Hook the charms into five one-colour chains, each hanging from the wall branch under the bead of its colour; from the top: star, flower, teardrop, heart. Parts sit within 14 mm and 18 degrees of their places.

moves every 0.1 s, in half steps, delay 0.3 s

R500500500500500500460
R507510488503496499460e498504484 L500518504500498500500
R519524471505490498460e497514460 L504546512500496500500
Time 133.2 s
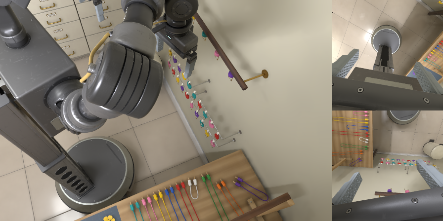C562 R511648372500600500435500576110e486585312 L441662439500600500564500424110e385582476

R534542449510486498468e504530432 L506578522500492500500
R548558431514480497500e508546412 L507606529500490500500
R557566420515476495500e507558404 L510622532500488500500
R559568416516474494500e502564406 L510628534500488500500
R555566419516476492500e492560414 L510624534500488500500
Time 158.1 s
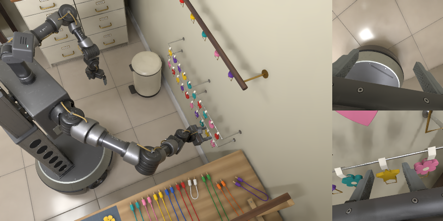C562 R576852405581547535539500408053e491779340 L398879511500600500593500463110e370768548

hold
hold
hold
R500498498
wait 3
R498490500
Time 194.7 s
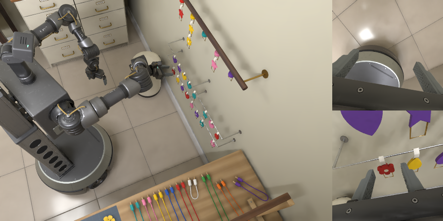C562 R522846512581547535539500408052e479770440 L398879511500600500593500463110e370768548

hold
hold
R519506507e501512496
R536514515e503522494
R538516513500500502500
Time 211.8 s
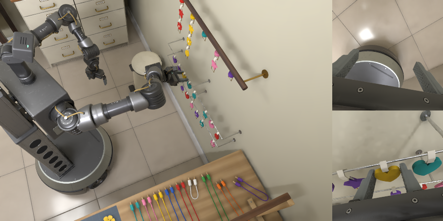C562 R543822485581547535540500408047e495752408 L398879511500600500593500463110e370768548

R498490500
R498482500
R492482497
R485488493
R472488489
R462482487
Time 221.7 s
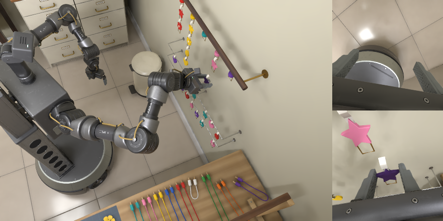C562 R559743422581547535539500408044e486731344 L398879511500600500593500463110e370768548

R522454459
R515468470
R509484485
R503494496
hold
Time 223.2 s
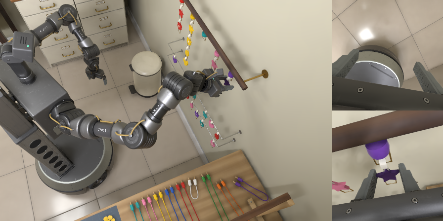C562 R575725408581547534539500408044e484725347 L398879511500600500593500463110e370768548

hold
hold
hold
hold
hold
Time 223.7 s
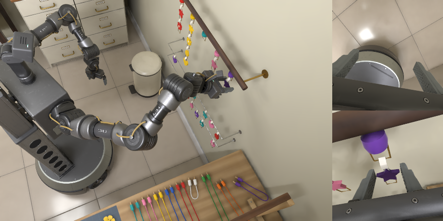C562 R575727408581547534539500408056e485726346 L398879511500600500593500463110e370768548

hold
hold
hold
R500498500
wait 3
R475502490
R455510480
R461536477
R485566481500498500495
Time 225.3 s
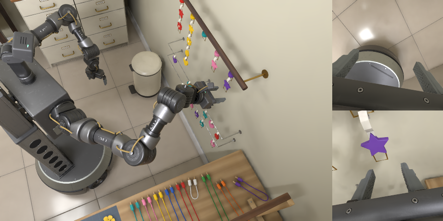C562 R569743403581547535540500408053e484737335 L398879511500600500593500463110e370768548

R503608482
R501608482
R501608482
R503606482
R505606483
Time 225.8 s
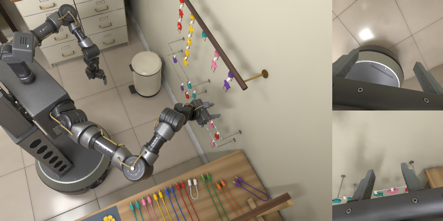C562 R569771398581547535540500408053e482755325 L398879511500600500593500463110e370768548

R507608485
R507606485
R507604483
R509606483
R511606486
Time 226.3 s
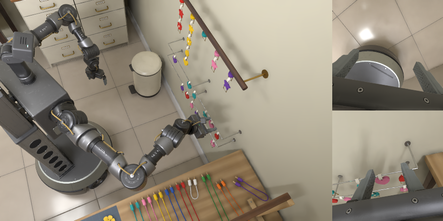C562 R571799393581547535540500408053e478767318 L398879511500600500593500463110e370768548

R510604488
R511606486
R513604486
R512594488
R510582492
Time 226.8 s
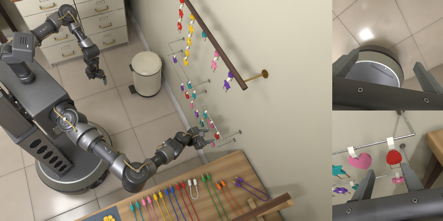C562 R573827389581547535540500408053e478769319 L398879511500600500593500463110e370768548

R507562493e513530527
R505542495e506532513
R501522494e501518504
hold
R500500502
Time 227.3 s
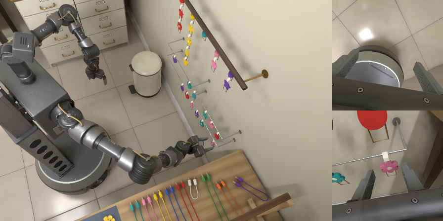C562 R576849387581547535540500408053e486773329 L398879511500600500593500463110e370768548

hold
R502502500
R517508509
R532514516
R535514518
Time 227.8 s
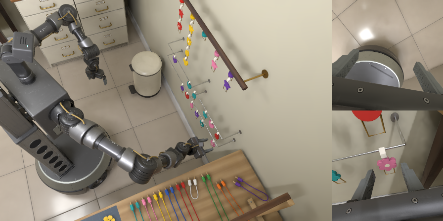C562 R577850386581547535540500408053e486775330 L398879511500600500593500463110e370768548

R526510513
R513504506
hold
hold
R500500500502500500484
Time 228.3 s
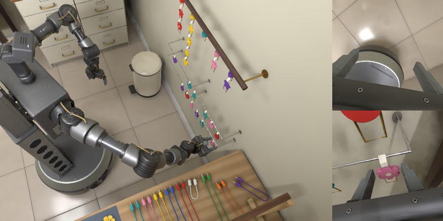C562 R583853390581547535540500408053e490777337 L398879511500600500593500463110e370768548

hold
hold
hold
hold
hold
R498490500
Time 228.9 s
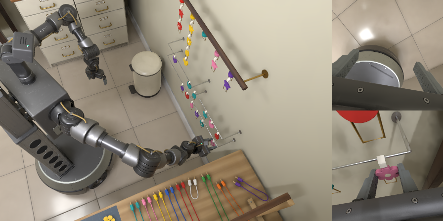C562 R584854390581547535540501408039e490778337 L398879511500600500593500463110e370768548

R498480500498500500500
R494482497
R485488493
R471490491
R459482489
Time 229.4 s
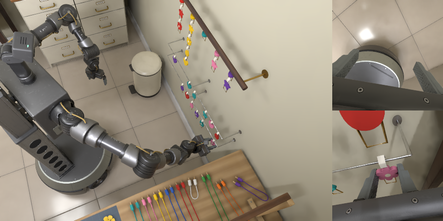C562 R583851390581547535540500408038e489777336 L398879511500600500593500463110e370768548

R461460501
R470436519
R476416534
R477404541
R475400540
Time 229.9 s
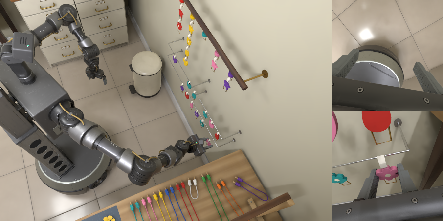C562 R575845389581547535540500408038e485774328 L398879511500600500593500463110e370768548

R475400540
R477402540
R478402543
R478402543
R480402541
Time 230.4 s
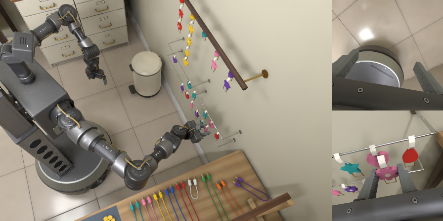C562 R569820399581547535540500408038e480769321 L398879511500600500593500463110e370768548

R482402542
R482402544e526464539
R482404544
R484400544500502500500
R486404544
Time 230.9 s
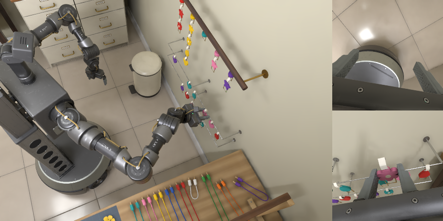C562 R563794410581547535540500408038e483765325 L398879511500600500593500463110e370768548

R488402547
R488402547
R488404545e512436557
R489412541e505434552
R490424535e499436542
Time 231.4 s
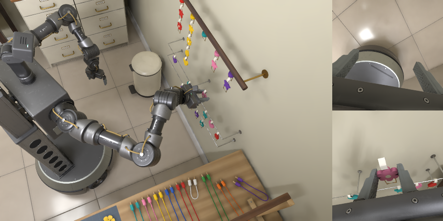C562 R559768421581547535539500408038e490753338 L398879511500600500593500463110e370768548

R493442527e494446532
R496458520e492456521
R498478510e494476509
hold
hold
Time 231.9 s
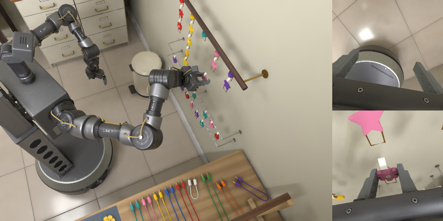C562 R557749431581547535539500408038e491737350 L398879511500600500593500463110e370768548

hold
hold
R519500507
R538500515
R538502515
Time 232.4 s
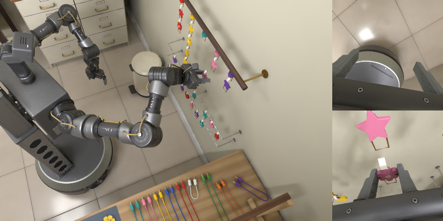C562 R557747431581547535539500408038e490734352 L398879511500600500593500463110e370768548

R526502513
R513508506
R504514501
R500514498
R500512500500500500515
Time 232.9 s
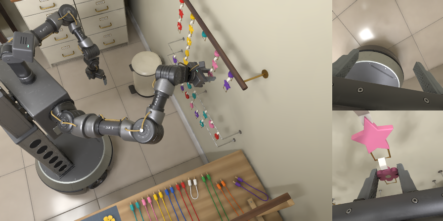C562 R564747434581547535539500408038e491734355 L398879511500600500593500463110e370768548

hold
hold
R498498500
hold
hold
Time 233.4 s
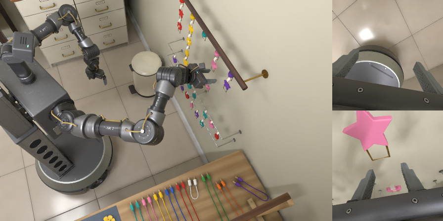C562 R565750434581547535539500408053e492736355 L398879511500600500593500463110e370768548

hold
hold
hold
hold
hold
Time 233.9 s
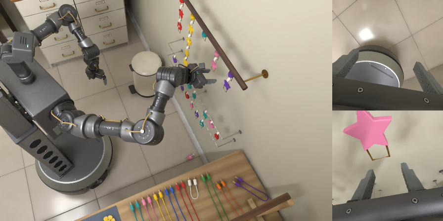C562 R564750434581547535539500408053e492736355 L398879511500600500593500463110e370768548

hold
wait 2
E500512
E499538
E498569
E498590
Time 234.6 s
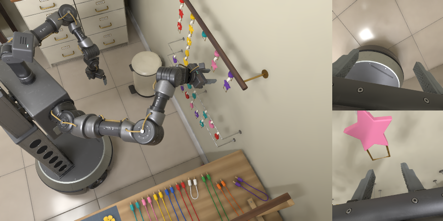C562 R564750434581547535539500408053e492736355 L398879511500600500593500463110e370768548

E498591
E499570
hold
hold
hold
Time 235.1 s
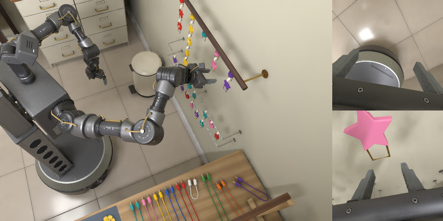C562 R564750434581547535539500408053e492736355 L398879511500600500593500463110e370768548

hold
hold
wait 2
R489522496 L493480493
R475548490500500502500 L487460484
R464572484 L480438474
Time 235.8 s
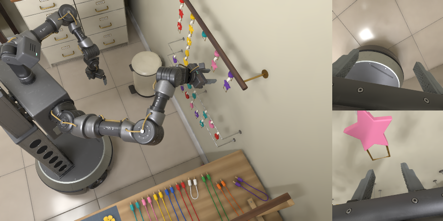C562 R564750434581547535539500408053e492736355 L398879511500600500593500463110e370768548

R457588480499500504500 L475424467
R455598480497500504500 L471416465
R454600482497500504500e498534473 L471416465
R456600484497500504500e498530477 L473418465
R456600484499500504500e498534477 L473418465
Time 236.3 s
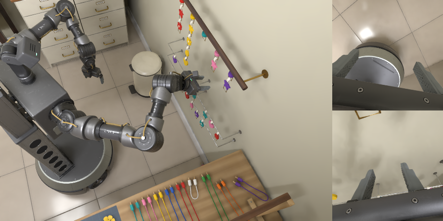C562 R558764432581548534539500408053e492742349 L394867506500600500593500463110e369759548

R458600483499500504500e499534482 L475424467
R460604483499500506500 L477432470
R462604485 L482446477e495442479
R462604487497500504500 L487462484
R464604488497500504500 L493480491
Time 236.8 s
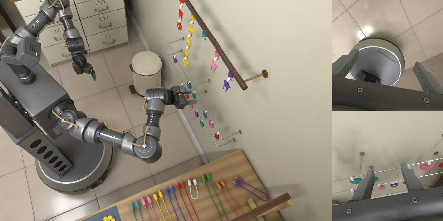C562 R546790427580551533539500408053e492752343 L387845497500600500593500463110e369740544

R466606488497500504500
R467606488499500504500
R469604489499500504500
R471604489499500504500
R473606491499500504500e498536502
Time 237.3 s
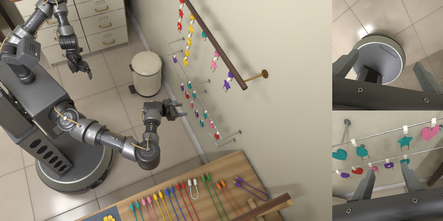C562 R537818424578554532538500408053e492762340 L384837493500600500593500463110e368731540

R475608492499500504500
R477604494499500504500
R479606492499500504500e504558523
R481608495497500504500e503566529
R483610495e502572537
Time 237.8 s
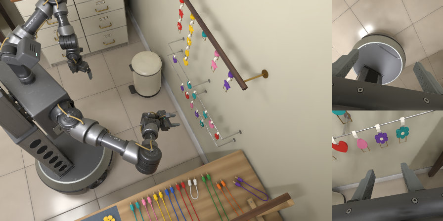C562 R529846421576557531537500407053e491772340 L384837493500600500593500463110e368731540

R484608497500500502500
R486610498499500504500e497570542
R488608500499500504500e490572535
R490598498499500504500e488566534
R492590499e490556537
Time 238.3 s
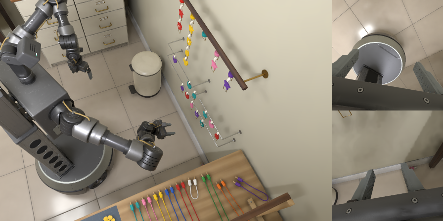C562 R524875419574560529537499407053e492789348 L384837493500600500593500463110e368731541

R494568501500500502500
R494552501
R498524500
R500508500
hold
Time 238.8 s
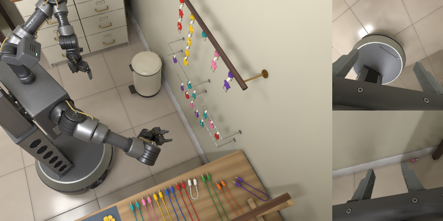C562 R522899419573562529537500407053e490805358 L384837493500600500593500463110e368731540

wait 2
R500502500 L500502500
R500508500e500506500 L500508500e500508500
R500516500e500516498 L498518500e500516500
R500524498e500522498 L498524500e498524500
R500530498e500528498 L500528500e498530500
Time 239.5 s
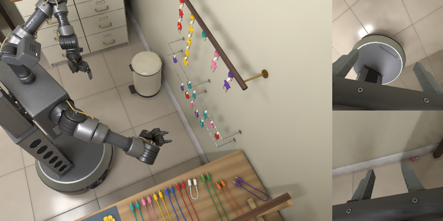C562 R522903419573563528537500407053e489807359 L384837493500600500593500463110e368732541

R500534500e500536498 L500534500e498536500
R500542502e500542500 L500542500e500542500
R500548500e500546502 L500548500e502548500
R500554500e497550504 L500554500e504554501
R500552500e498550502 L500554500e504554501
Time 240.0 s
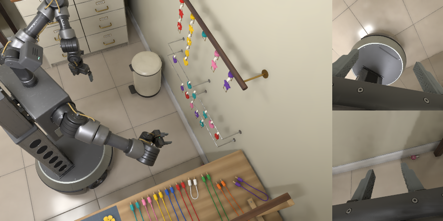C562 R522910419573563529537500407053e489814359 L384844493500600500593500463110e368739541

R498548500e500548502 L500550500e502550500
R498546500e500546500 L500546500e500546500
R500544500e500544498 L500544500e500544500
R500544500e500544498 L500544500e500544500
R500544500e500542498 L500544502e500542500
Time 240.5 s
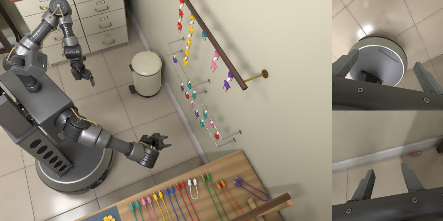C562 R522923419573563528537500407053e489827360 L384858493500600500593500463110e369752541

R500544500e500544500 L500544500e500544500
R500546500e500546500 L500546500e500546500
R500544500e500544498 L500544500e498544500
R500544500e500542498 L500542500e498544500
R500544500e500544500 L498544500e500546500
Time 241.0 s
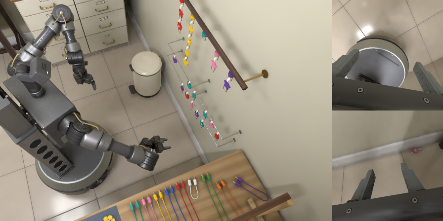C562 R522935419572563528537500407053e489839360 L384869493500600500593500463110e369764541

R500544500e500544500 L498546500e500546500
R500544500e500544500 L500546500e500544500
R500544500e500544498 L500544500e500544500
R500546500e500544500 L500544500e500544500
R500544500e500542500 L500542500e500544500
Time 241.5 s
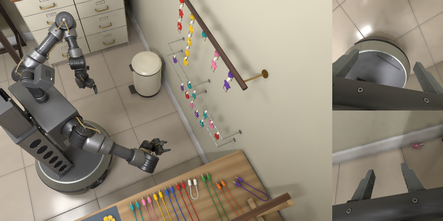C562 R522947419572563528537500407053e489851360 L384881493500600500593500463110e369776541

R498542500e500542498 L500542500e500542500
R500542500e500542498 L500544500e500544500
R500546500e500546500 L500548500e500548500
R500548500e500546500 L500548500e500548500
R500546500e500544500 L500544500e500544500
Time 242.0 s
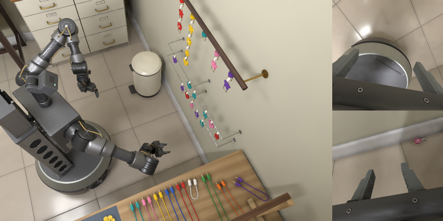C562 R522959419572563529537500407053e489863360 L384893493500600500593500463110e369787541

R500542500e500542498 L500542500e498542500
R500544500e500544498 L500544500e500544500
R500544500e500544498 L498546500e500546500
R500546500e500544500 L500546500e500546500
R500542500e500542498 L500542500e498542500
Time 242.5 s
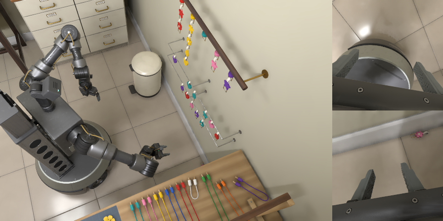C562 R522971419572563529537500407053e489874360 L384905493500600500593500463110e369799541

R500546500e500544500 L500544500e500544500
R500544500e500544500 L500544500e500544500
R498544500e500542498 L500544500e500544500
R500542500e500544498 L500544500e500544500
R500544500e500544498 L500544500e500546500
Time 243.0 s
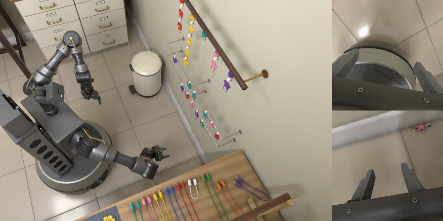C562 R522983419573563528537500407053e489887360 L384917493500600500593500463110e369811541

R500542500e500542498 L500542500e498542500
R500538500e503538496 L498536500e496536499
R500528500e503532494 L498530500e494528499
R500522500e501524496 L500522500e496524499
R500516500e500514500 L500516500e500516500
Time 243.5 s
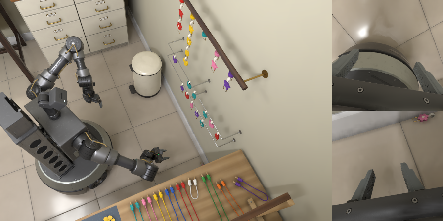C562 R522994419572563528537500407053e489898360 L384928493500600500593500463110e369823541

Re500508502
L500504500
hold
hold
L500502500
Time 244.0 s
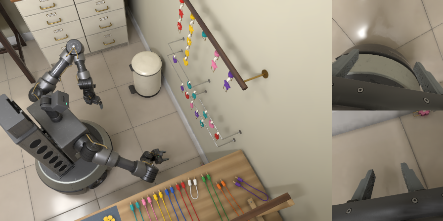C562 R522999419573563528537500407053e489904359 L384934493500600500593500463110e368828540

hold
B503500498
B511500492
B524500483
B536499474
R500502498 B547499467
B555498462
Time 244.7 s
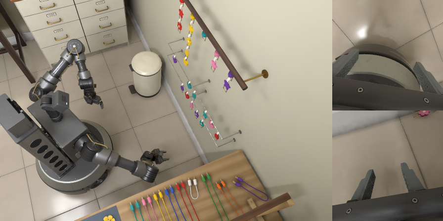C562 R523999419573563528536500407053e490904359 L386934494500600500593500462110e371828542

R500504500500500502500 B560498458
B563497456
B564497456
B562498458
B557498462
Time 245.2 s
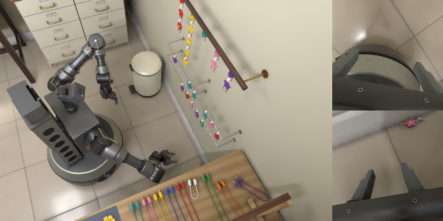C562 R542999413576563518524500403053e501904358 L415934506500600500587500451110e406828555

R500498500 L500500500 B550498465
B540499471
B529499481
R500496502 B517499488
R500500502
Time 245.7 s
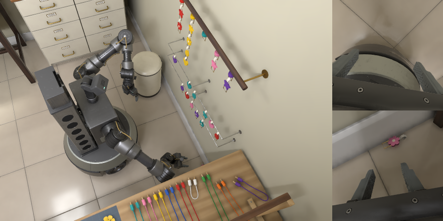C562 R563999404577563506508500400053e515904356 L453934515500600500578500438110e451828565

hold
hold
hold
hold
R520506499500496502500 B500500500
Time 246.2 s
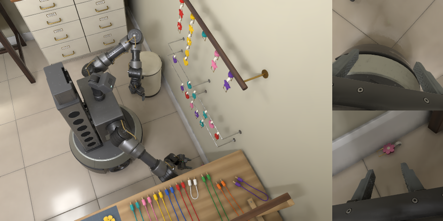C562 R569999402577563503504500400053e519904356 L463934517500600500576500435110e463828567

R542516497500492502500
R564524496499486504500
R577528498499482504500
R578528495499484504500
R568526497499486504500
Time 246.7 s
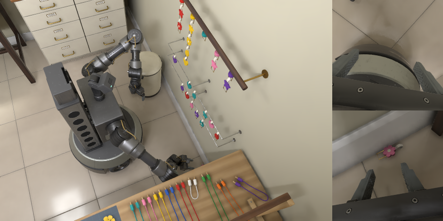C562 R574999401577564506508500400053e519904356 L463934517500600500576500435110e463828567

R554520497501488504500
R538514498500490502500
R520508497
R506502501
hold
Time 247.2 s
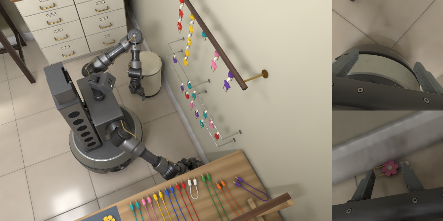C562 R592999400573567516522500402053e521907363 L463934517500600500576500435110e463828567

hold
R502500500500500500461
R506504501500498500500
R508506501
R508508501500498500500
R509508503
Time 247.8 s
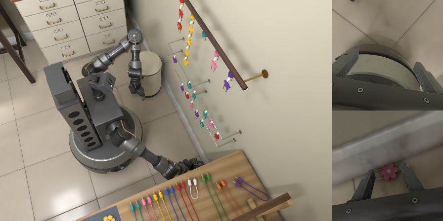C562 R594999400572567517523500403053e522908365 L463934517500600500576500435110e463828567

R509508505
R507508503
R506508501
R505510503
R502510502
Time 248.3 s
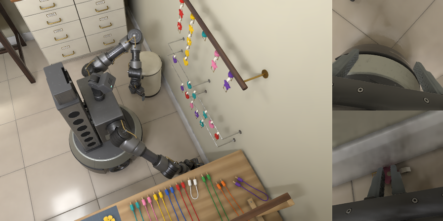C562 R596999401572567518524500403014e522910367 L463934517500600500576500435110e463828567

R500510500
R502508498
R500506502
R500504500
R500502500
